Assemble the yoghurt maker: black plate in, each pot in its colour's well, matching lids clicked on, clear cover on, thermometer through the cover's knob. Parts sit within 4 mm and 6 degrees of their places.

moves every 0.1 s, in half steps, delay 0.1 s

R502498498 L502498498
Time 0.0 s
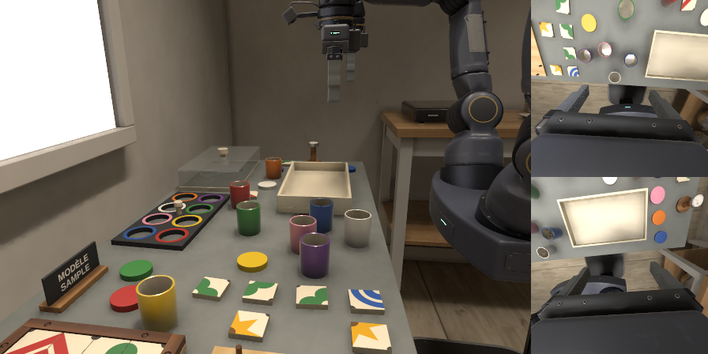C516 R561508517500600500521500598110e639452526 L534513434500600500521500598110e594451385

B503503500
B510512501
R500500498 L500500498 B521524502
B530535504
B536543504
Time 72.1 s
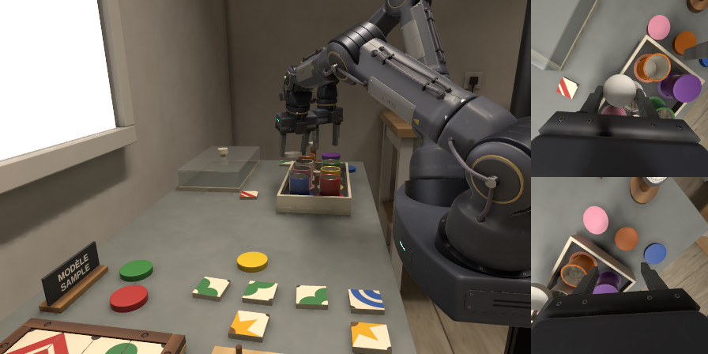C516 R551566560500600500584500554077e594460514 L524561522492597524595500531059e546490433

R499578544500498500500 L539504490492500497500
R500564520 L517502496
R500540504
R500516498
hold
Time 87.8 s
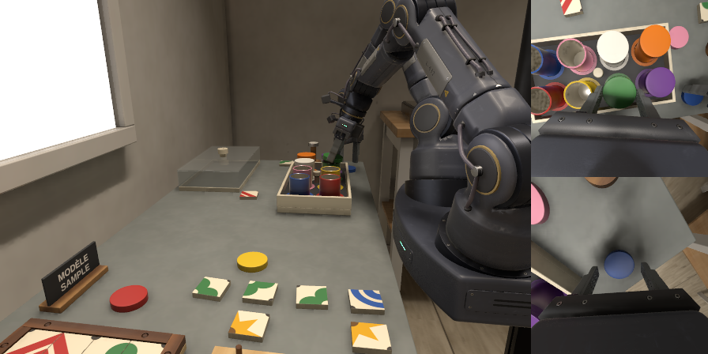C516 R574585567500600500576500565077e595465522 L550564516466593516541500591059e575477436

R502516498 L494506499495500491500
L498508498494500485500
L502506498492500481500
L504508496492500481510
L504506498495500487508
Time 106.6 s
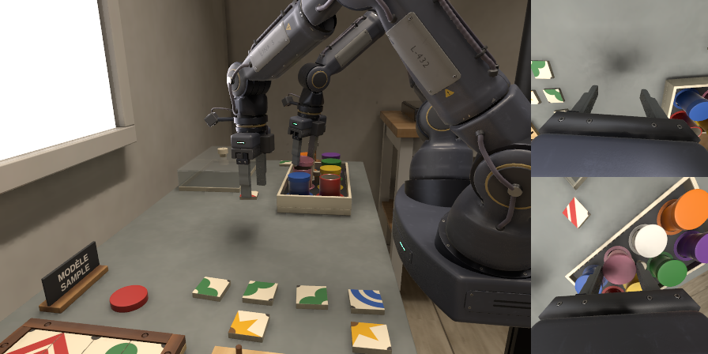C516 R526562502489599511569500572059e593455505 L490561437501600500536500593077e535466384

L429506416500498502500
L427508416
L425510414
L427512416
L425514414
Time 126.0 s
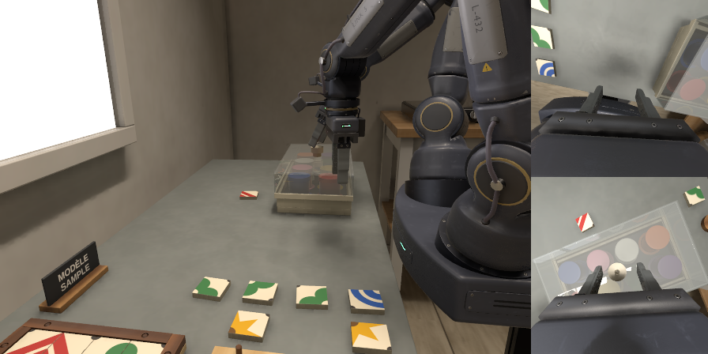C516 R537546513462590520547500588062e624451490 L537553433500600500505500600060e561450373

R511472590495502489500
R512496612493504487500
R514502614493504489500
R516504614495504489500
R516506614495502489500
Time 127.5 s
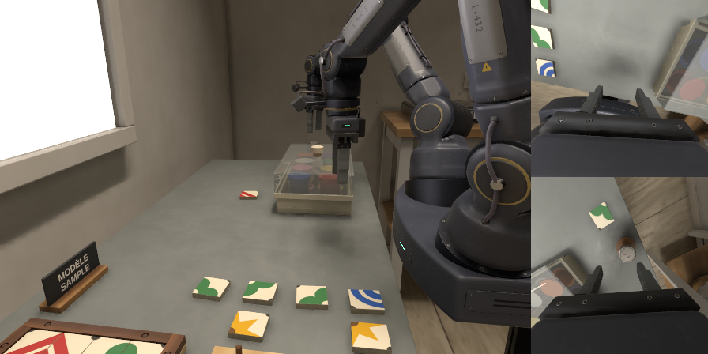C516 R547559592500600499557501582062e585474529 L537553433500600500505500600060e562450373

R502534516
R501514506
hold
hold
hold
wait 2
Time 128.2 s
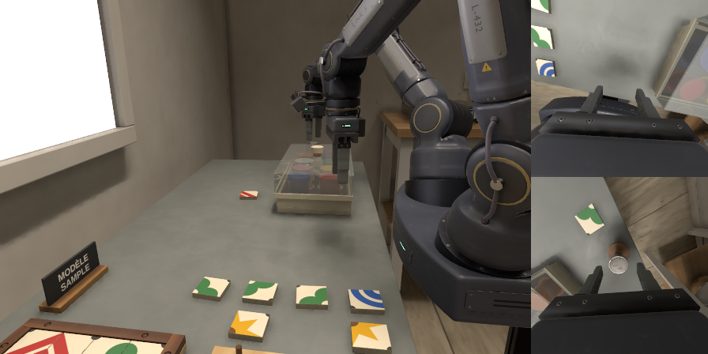C516 R547563595500600500557500582062e584477531 L537553433500600500505500600060e562450373

R500496496
hold
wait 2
R500514496
R499530494
R500536496
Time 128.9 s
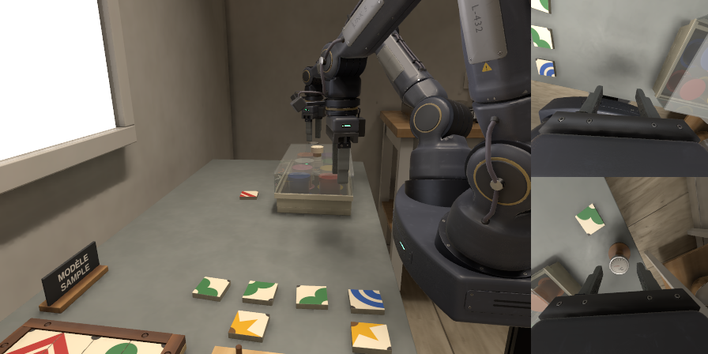C516 R547566594500600500557500582062e584477532 L537553433500600500505500600060e562450373

R500528498
R502516498
hold
R502498498
R500498496500500500473
hold
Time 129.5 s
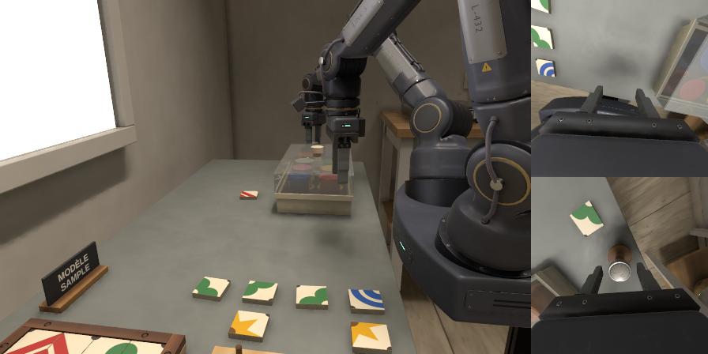C516 R547571594500600500557500582062e583479533 L537553433500600500505500600060e562450373

hold
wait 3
R502496498
hold
hold
hold
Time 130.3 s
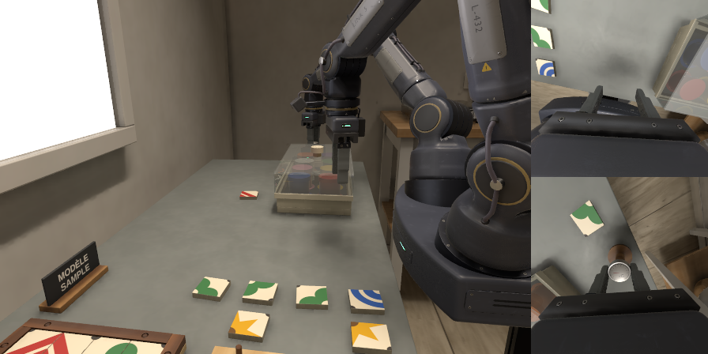C516 R547571594500600500557500582038e583479532 L537553433500600500505500600060e562450373

R500482498
R500464498
R500432498
R502410496
R501392488
R499396472
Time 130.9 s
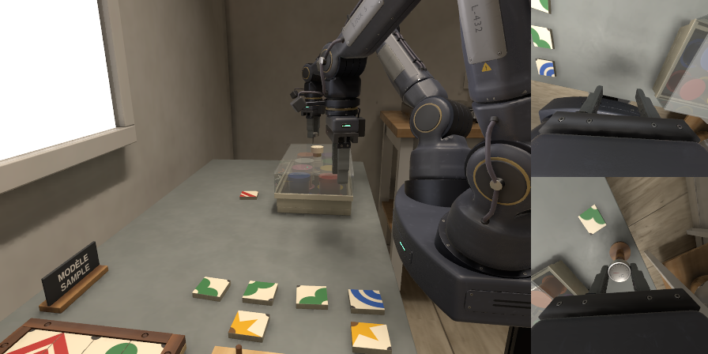C516 R547556594500600500557500582038e585473528 L537553433500600500505500600060e562450373

R496406445
R494428421
R492446405
R489458392
R490470390
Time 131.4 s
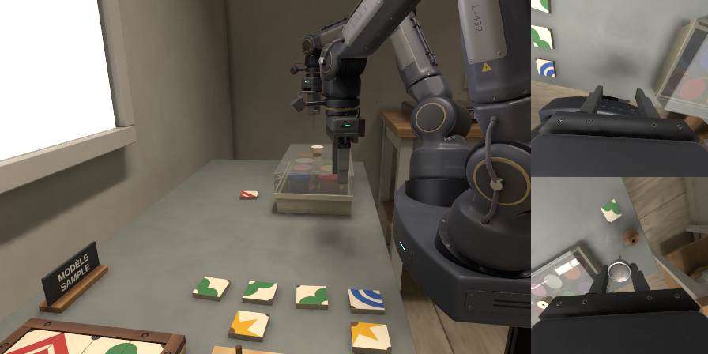C516 R545537577500600500557500582038e593460514 L537553433500600500505500600060e562450373

R490476388
R492480388498500500500
R490482386
R490486386
R490490386
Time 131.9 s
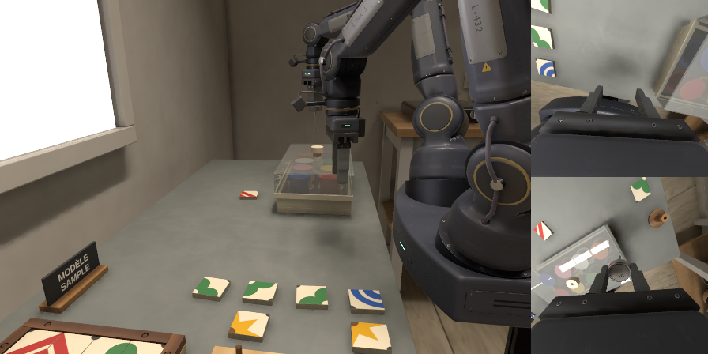C516 R542532549500600500557500582038e604453503 L537553433500600500505500600060e562450373

R490492384
R490494386
R490496388498500502500
R490498390
R493506413498500500500
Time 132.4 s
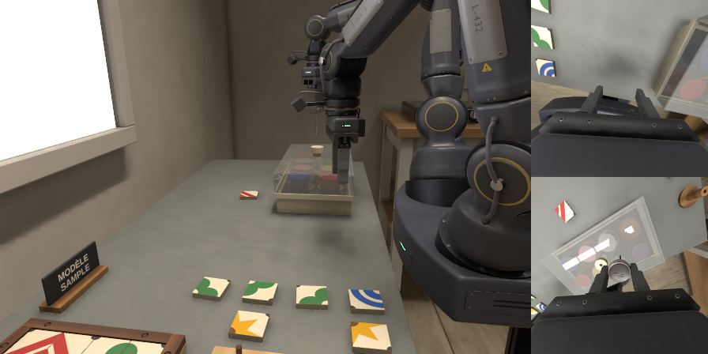C516 R538530520499600500557500582038e612452499 L537553433500600500505500600060e561450373

R495514437
R497514468
R499508488
R502502498
hold
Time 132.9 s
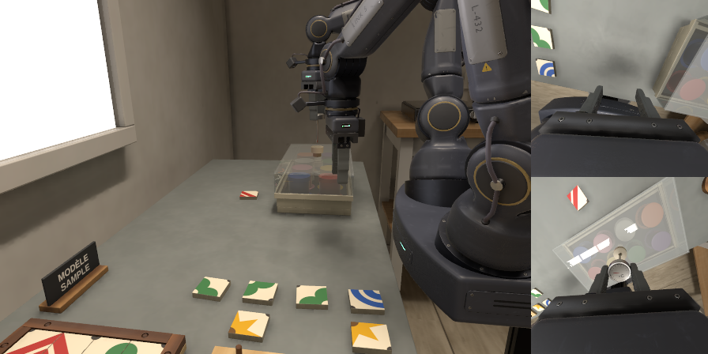C516 R537533509500600499557501582038e611452499 L537553433500600500505500600060e561450373

hold
hold
R502498498
hold
R504500498
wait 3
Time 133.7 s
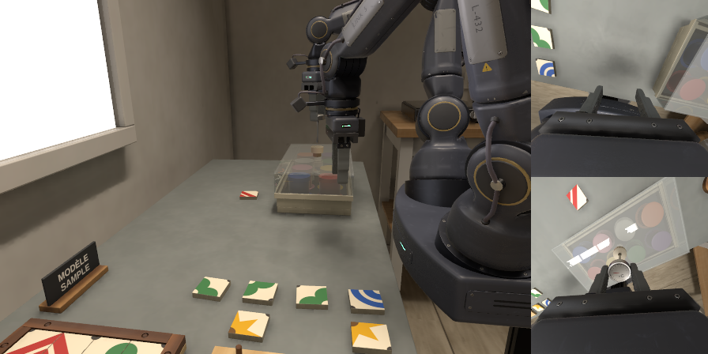C516 R537533509500600499557501582038e612452499 L537553433500600500505500600060e561450373

R502506498
R502514498
R502520498
R502524498
R502538498
R502552500
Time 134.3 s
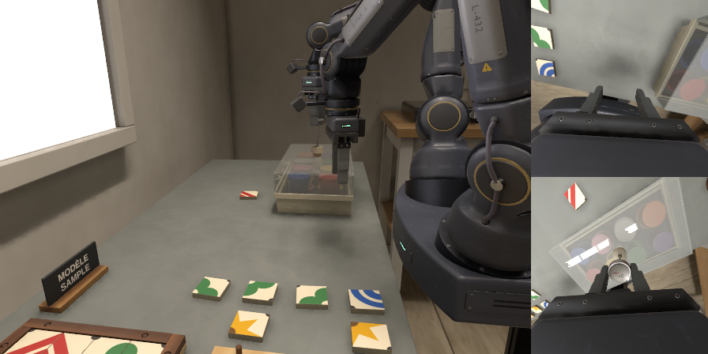C516 R537538509500600499557501582038e610452500 L537553433500600500505500600060e561450373

R502560500
R502558498
R502544498
R502530498500500500516
R502512498
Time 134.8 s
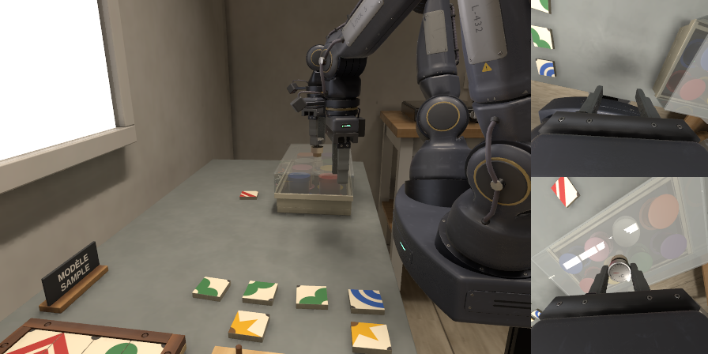C516 R537552509500600499557501582038e604453502 L537553433500600500505500600060e561450373

hold
hold
hold
hold
R500484498
R502466500500500500536
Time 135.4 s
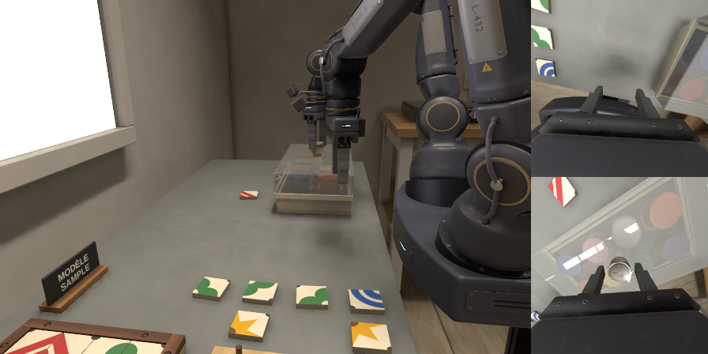C516 R538553509500600499557501582054e604453502 L537553433500600500505500600060e562450373

R507440513
R513424532
R522430559
R532452582
R536472596500500500500
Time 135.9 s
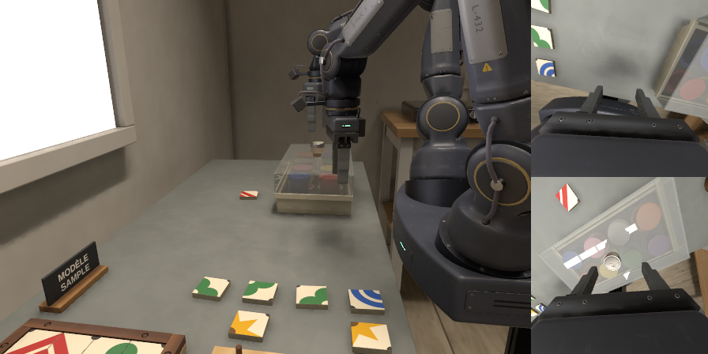C516 R541538518500600499557501582090e612452499 L537553433500600500505500600060e561450373

R538486599
R533494586
R525498565
R516498538
R506498515
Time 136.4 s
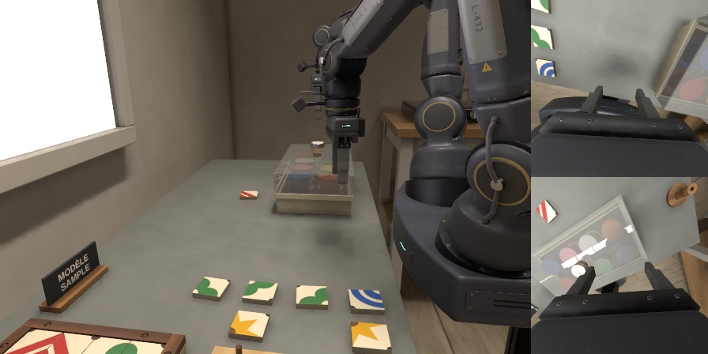C516 R548536539500600498557502582090e611452500 L537553433500600500505500600060e561450373

hold
hold
hold
hold
hold
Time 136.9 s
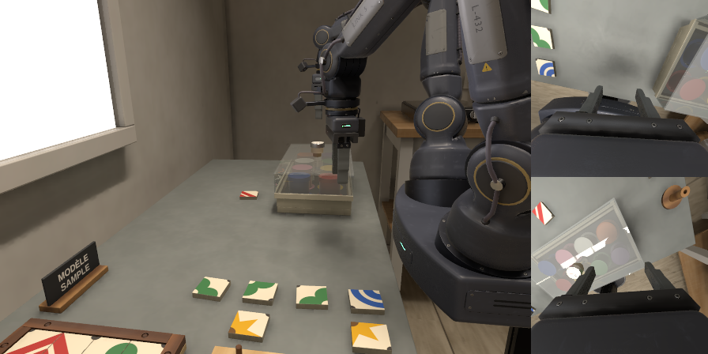C516 R548536540500600499557501582090e610452500 L537553433500600500505500600060e561450373

hold
hold
hold
hold
hold
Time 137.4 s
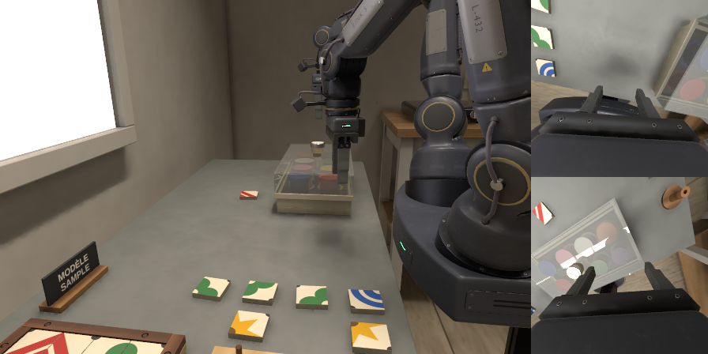C516 R548536540500600499557501582090e610452500 L537553433500600500505500600060e561450373

done
